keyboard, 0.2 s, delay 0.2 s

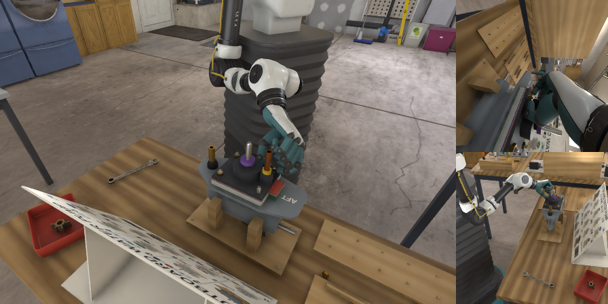R 97 363 405, -44 69 -57, 79 0 -61, 6, tips 18 32 106, 18 61 108, 7 43 73, -10 40 65, -21 39 59. Base. Camera 562, 1 61 79, 100 -1 0

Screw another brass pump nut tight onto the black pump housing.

> w1 e5 x4 index 0 -1 -1
